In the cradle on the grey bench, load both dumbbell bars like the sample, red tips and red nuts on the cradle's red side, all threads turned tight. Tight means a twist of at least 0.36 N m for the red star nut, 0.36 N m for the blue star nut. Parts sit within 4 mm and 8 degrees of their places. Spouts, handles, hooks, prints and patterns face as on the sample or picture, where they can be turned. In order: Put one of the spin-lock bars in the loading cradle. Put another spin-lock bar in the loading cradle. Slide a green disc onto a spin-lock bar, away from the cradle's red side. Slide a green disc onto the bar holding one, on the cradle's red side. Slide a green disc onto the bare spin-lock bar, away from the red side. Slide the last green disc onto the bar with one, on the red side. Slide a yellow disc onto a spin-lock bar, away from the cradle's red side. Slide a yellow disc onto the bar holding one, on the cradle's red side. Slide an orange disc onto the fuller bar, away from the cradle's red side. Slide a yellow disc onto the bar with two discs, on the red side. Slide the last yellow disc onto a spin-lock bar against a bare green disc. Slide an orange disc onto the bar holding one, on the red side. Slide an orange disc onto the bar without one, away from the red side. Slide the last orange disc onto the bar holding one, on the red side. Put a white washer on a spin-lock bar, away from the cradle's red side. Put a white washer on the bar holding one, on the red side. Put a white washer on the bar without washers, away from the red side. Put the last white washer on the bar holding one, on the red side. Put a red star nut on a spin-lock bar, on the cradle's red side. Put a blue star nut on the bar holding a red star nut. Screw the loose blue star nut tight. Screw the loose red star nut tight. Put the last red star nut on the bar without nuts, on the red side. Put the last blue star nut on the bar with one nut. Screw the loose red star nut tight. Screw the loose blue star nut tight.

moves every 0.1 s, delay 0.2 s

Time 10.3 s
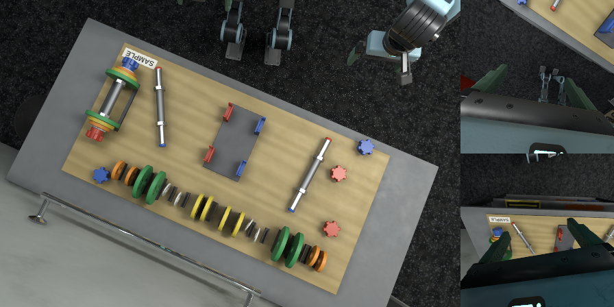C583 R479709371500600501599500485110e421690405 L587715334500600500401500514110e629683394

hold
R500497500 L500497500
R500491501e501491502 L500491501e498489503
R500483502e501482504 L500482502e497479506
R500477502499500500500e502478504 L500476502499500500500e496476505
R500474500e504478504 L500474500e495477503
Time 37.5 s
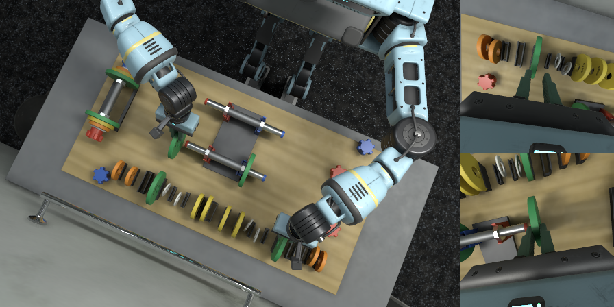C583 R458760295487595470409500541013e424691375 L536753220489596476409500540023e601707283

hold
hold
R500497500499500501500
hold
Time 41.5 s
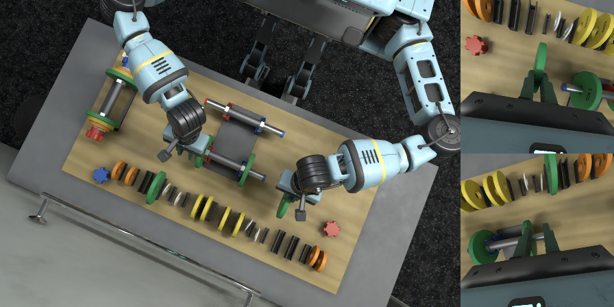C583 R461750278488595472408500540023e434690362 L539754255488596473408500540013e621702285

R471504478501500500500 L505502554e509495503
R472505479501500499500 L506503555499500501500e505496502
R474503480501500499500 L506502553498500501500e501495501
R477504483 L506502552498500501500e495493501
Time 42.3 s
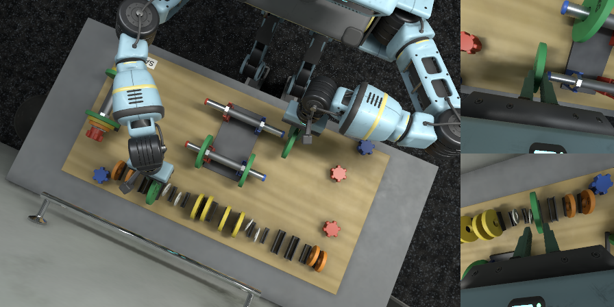C583 R441754262490596475408501540023e440699352 L543759297487594470408500540013e622699286

R500501500500500500500 Le499499500
hold
hold
R499504500 L496498502
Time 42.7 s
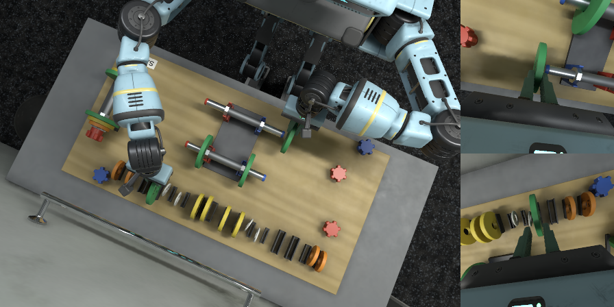C583 R441755261490596475408500540023e441700352 L543759299487594470408500540013e621699286

R499508498 L492497503
R498516496501500500500 L490497504
R497521494 L490498505499500501500
R498518495 L487498506
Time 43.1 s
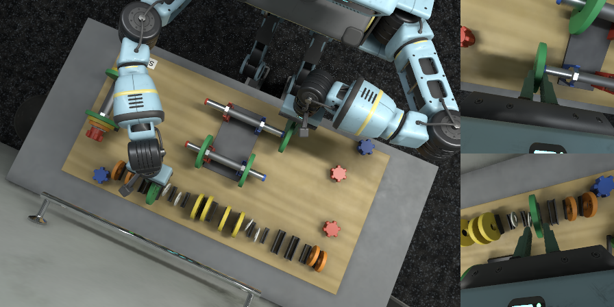C583 R440759260490597476408500540023e441702350 L540759300487594470408500540013e617699285

R499510497499500500477 L482497508499500500500
R499504500 L480497510e473493501
L480497510e475493502
L480497509e478496501
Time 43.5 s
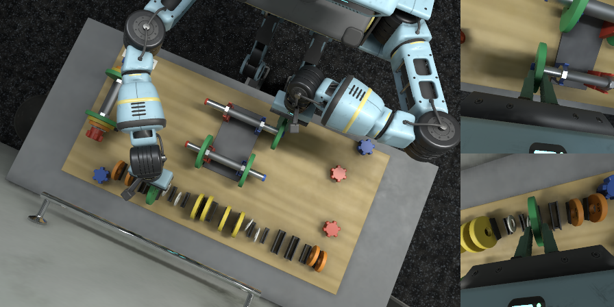C583 R440765259490596476408500540012e442706349 L533759303487594469408500540013e608698285

R500500500 L481498509e477498502
L487498507e484498502
L494497503e493499501
L498497501e498497501
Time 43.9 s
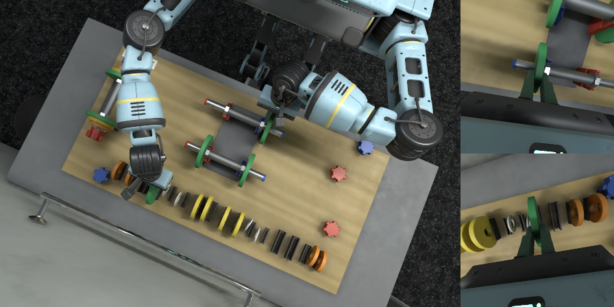C583 R440765259490596476408501540013e442706349 L525759306487594469408500540013e599697286

hold
hold
hold
L500500500500500500510
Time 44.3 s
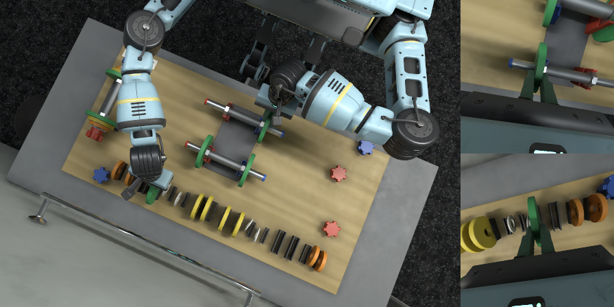C583 R440765259490596476408500540013e442706349 L524759306487594469408500540013e598697286

L500500500500500500507
hold
hold
R500496500 L501496501
R500488500 L502489504
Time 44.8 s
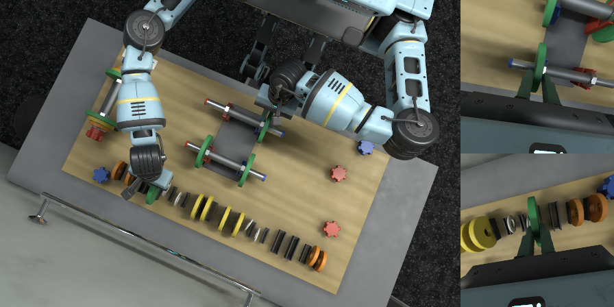C583 R440765259490596476408500540013e442706349 L524759306487594469408500540020e598697286

R503480507 L501482498
R508474519 L497478484
R514476532 L492480469501500500503
R519482542498500500500e473475535 L489488457e507501499
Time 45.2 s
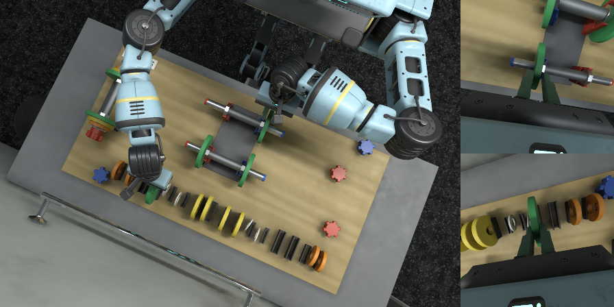C583 R440760261490597476408500540013e439701352 L524753305487594469408500540020e600694286

R521490546498500501500e474478537 L488496451501500499500e503504499
R522495548e478484535 L488499448
R523498548499500500500e482487532 L489502448501500500500
R524500547498500500500e484491530 L490504448501500500500
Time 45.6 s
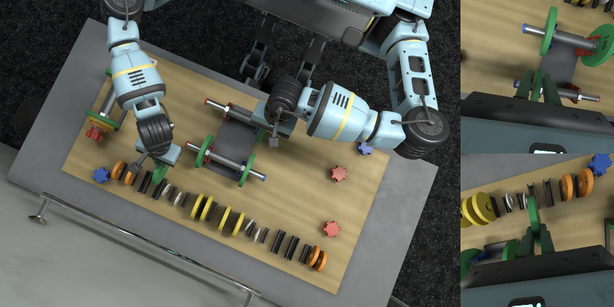C583 R448754279489596474408500540013e428692367 L519749286487595471408500540023e602696286

R524501547498500501500e487492527 L489505449
R523503547e489493525 L488506449500500499500
R524504547498500500500e489501522 L487508449501500499500
R524504546e488508519 L485510451
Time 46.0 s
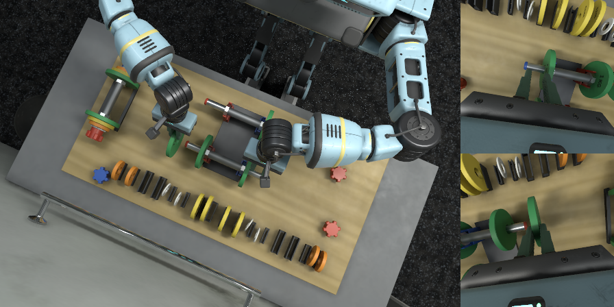C583 R458755301488595473408500540013e422689380 L515750263488595473408500540023e597700285

R522503544498500501500e491506516 L484512454500500500500
R520502539e495499513 L483513459500500500500
R518503534e498497509 L483513466
R514503524499500500500e500498504 L487512476
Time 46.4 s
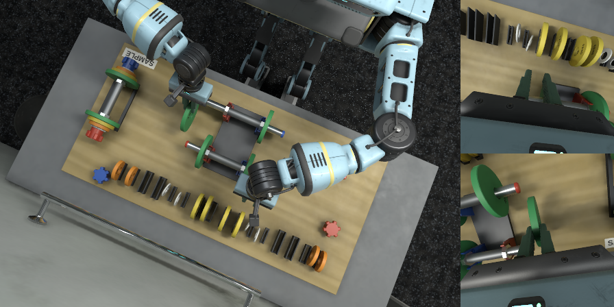C583 R468758320487595470409500540013e418691387 L509755242489596475408500540023e584706286

R510503514 L492511486
R506500506 L497506494500500500500
L499502499
hold
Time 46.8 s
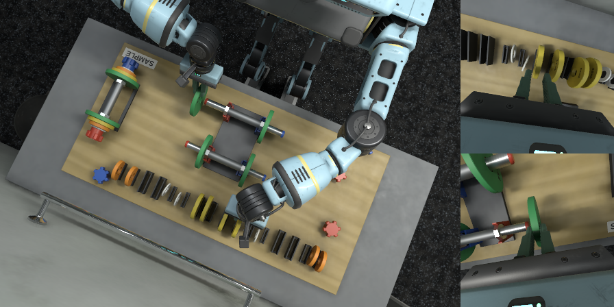C583 R473760330487594470409500540013e418691387 L504760232489596475408500540023e574710289

R500498500
hold
hold
hold
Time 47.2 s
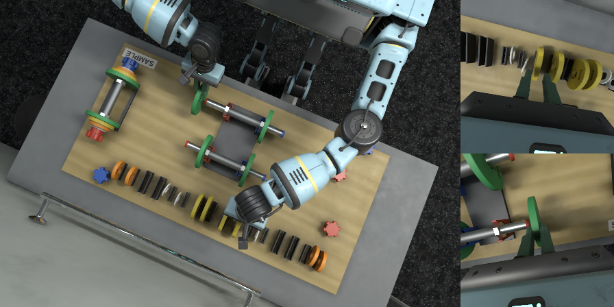C583 R473760330487594470409500540013e418691387 L504760232489596475408500540023e574710289

R501498500
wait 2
L500501500
R504498499499500501500 L500504499
R508498498 L499508499
R510498497 L499513497
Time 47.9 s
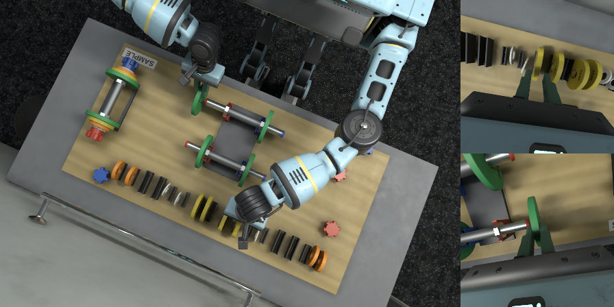C583 R474760329487594470409500540013e418690386 L504761232489596475408500540023e574711289

R510498496 L499516496
R514498494499499500500 L499514496
R519497492e513493481 L499509498500500500477
R521497492e515493479 L500504499
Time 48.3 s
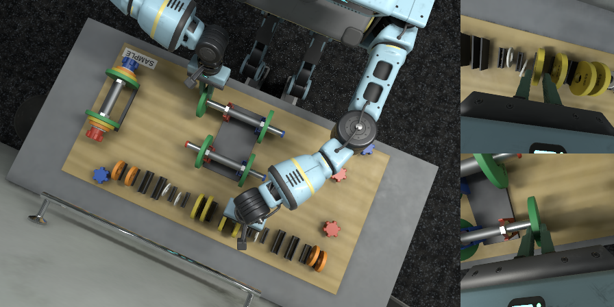C583 R479761327487594469408500540013e421689381 L503767230489596475408500540023e572715289

R521497492e517493479 L500501500
R520498491e516494480
R519498491e515495482
R513498494e512496488
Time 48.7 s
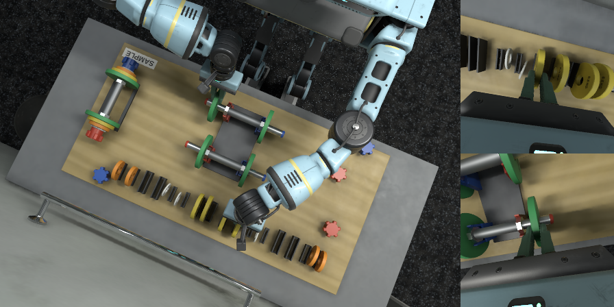C583 R488760324487594469408500540013e428687371 L503768230489596476408500540012e571715290

R507497498e506497495
Re502499499
hold
hold
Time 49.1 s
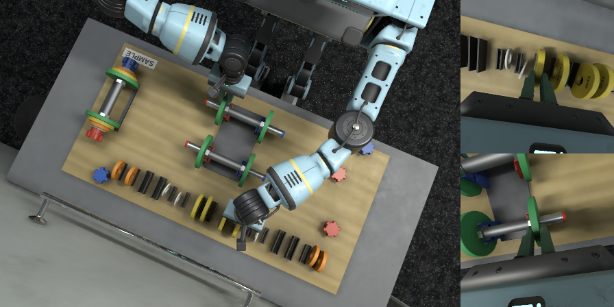C583 R491760322486594469408500540013e431686367 L503768230489596476408500540012e571715290

R500500500500500500510
R500500500500500500507
hold
hold
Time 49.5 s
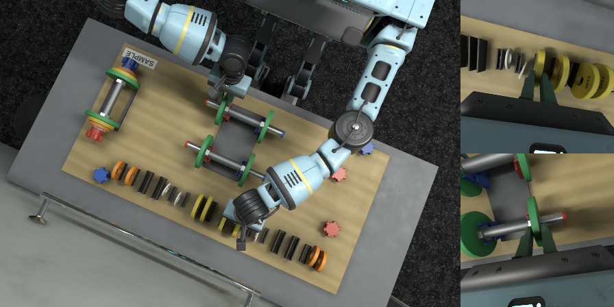C583 R492760322487594469408500540020e431686367 L503768230489596476408500540012e571715290

R501497502 L500498500
R502489504 L500494500
R500482498 L500487500
R496478484e502491504 L500478500499500500500
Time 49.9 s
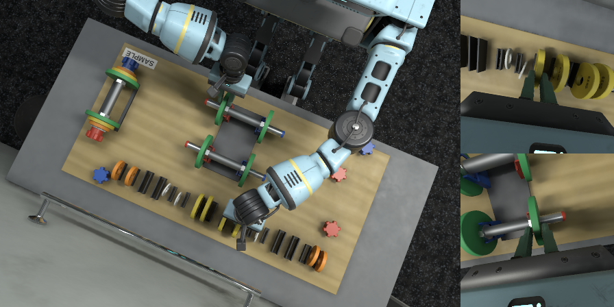C583 R492758322486594469408500540020e431685368 L503767230489596476408500540012e571715290

R492480469e504495499 L503475504
R490488457501500499500e506502491 L509477510499500501500
R489495450e508507485 L517483516498500501500
R488499448e511509481 L522488522
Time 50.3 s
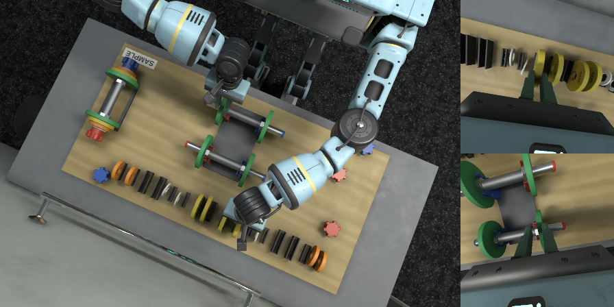C583 R489750310487595470408500540020e433683368 L505758232489596475408500540012e575710288

R488502449500500500500 L524494526499500501500
R489504449 L524495527499500501500e539491493
R489506448500500500500 L525497528e536490496
R489507449 L524498528499500501500
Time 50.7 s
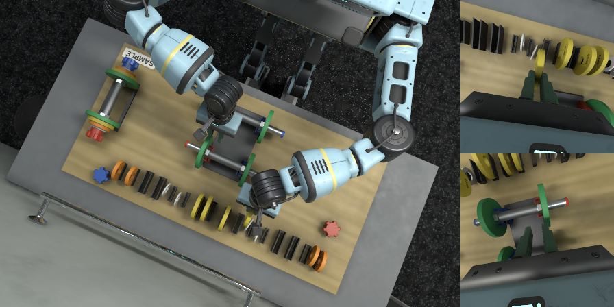C583 R484751287488595471408500540020e439688358 L515755243488595472408500540012e594705284

R487509449500500500500 L523500529498500501500
R486510450 L520503530
R485512453 L515507527499500500500
R484512457500500500500 L510509523e511501500
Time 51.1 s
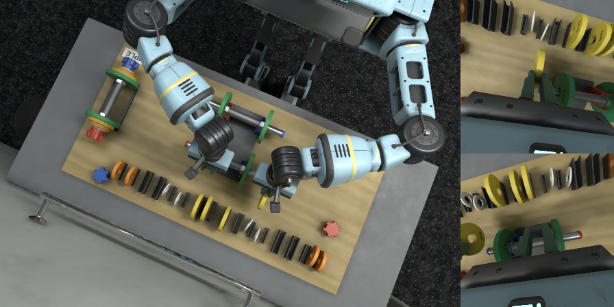C583 R479755264488595472408500540020e449696347 L525756256487595470408500540012e608704284

R486513464 L506510518499500500500e506501500
R490513475 L501509513e504501500
R494512486 L499506507e499500500
R497505494 L499501503
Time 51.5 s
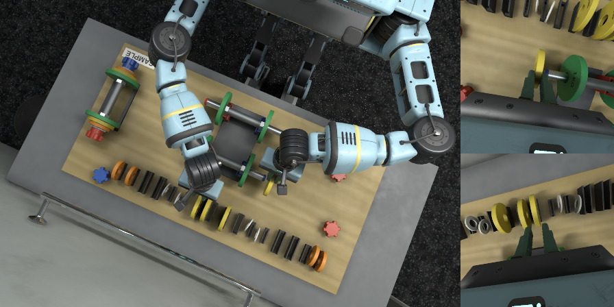C583 R473760249489596473408501540020e461706339 L527760264487594469408500540012e612704284

hold
hold
hold
R500504499 L497498501500500501500
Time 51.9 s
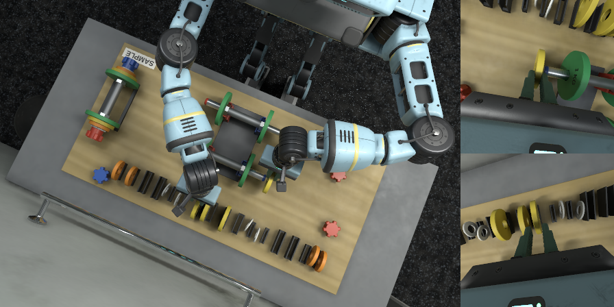C583 R472762247489595472408501540020e462707338 L527761264487594469408500540012e611704284

R499509497 L495498502
R499514496 L493499504
R498516495 L491499505
R498514496 L487499506
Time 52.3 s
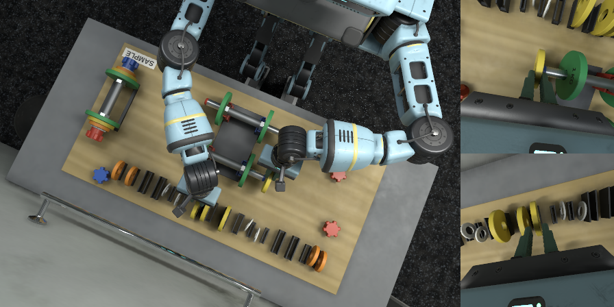C583 R472765246488595472408501540020e464709337 L525761265486594469408500540012e610704284

R499508497500500500480 L484499507
R500504499 L482499508
L483498508
L489498505
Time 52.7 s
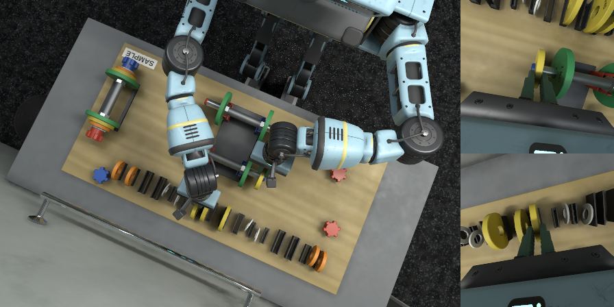C583 R471769245488595472408500540012e466712336 L519761268486594469408500540012e603704283

L494499503
L498499501
hold
hold
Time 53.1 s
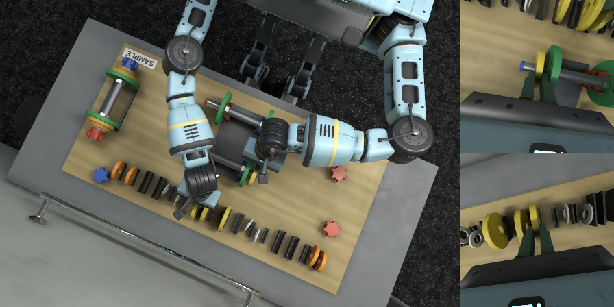C583 R471769245488595472408500540011e466712336 L515761270486594469408500540012e600705284

L500499500500500500510
L500500500500500500507
hold
hold
R500498500 L500496501
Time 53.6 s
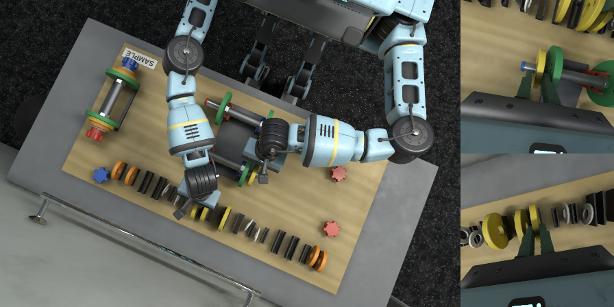C583 R471769245488595472408500540011e466712336 L515761270486594469408500540019e600705284

R500493500 L502489503
R499485502 L507483501e507488502
R497476506 L515480495
R493474515 L522485483
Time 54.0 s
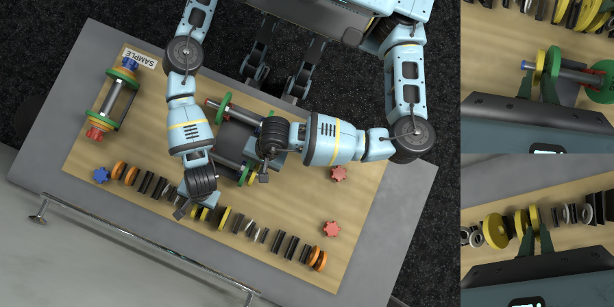C583 R471767245489596473408501540011e465711336 L517757270486594469408500540019e601702284

R486475526500500502500 L526497469501500499500
R484478533499500502500 L528505461
R485480535 L530507459501500499500
R486480536499500500500 L530506460501500500500e522505501
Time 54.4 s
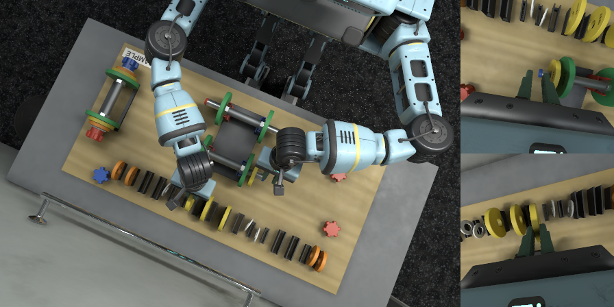C583 R467757255488595471408500540011e451702344 L528754258487595470408500540019e611703284

R486479535e469481531 L530506460501500500500
R485480536499500501500e473481531 L530506460501500499500
R485482536499501501500e474484533 L530507460501500499500
R487487537499500500500 L530507460
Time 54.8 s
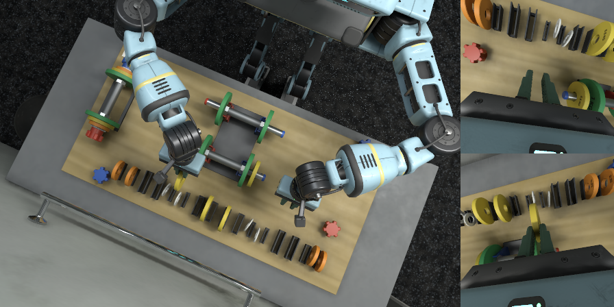C583 R460749270487595470408500540011e437693357 L541757240487595472408500540019e620706284

R489493539498500500500 L530506459501500500500
R494506537498500501500 L530506459501500499500
R501520529 L529506460
R506530522499500500500 L529507461500500499500
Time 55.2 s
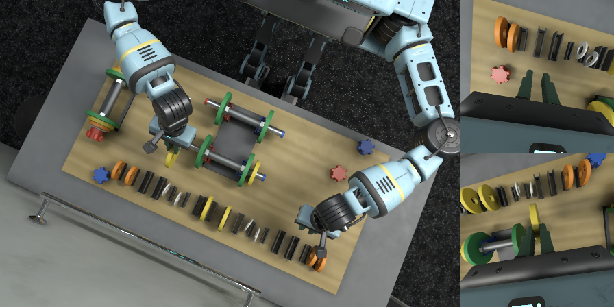C583 R455747287486594468408500540011e426691372 L555760222488596474409499540019e622710284

R508532516 L528507462
R508526511499500501500e497506501 L522507469501500500500
R506516506e501501498 L513508480
R504507502500500500500 L505506490
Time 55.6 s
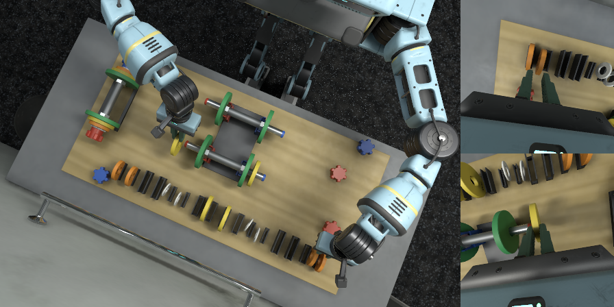C583 R458760295485593467408500540011e422695374 L567763206488596476409499541019e617713283

R502502501
hold
L500500500
hold
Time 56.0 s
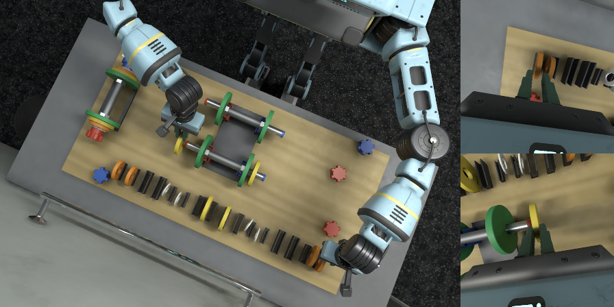C583 R459762295486593467408500540011e422696374 L568764204488596476409499541019e615714283

R501499499 L500502500
R502499499 L499505499499499499500
R505498498 L498511498
R508498497 L497517497500500500500
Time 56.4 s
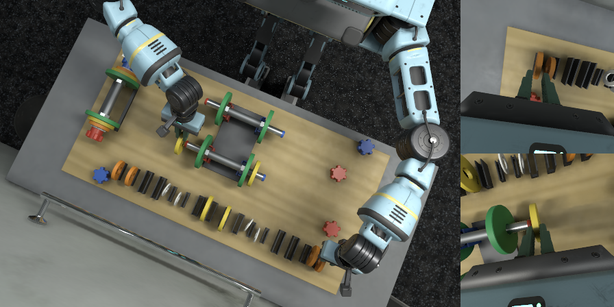C583 R460762295486593467408500540011e422696373 L568766203489596475408500540019e615715282

R512499495 L498517496e492505499
R515499493 L499512496
R517498493 L500506498500500500481
R518498493
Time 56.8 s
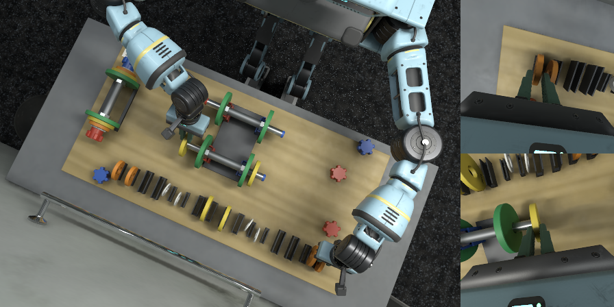C583 R465762293485593467408500540011e425695370 L567772202489596475408500540019e612717282

R515499494
R509499496
R504499498
hold
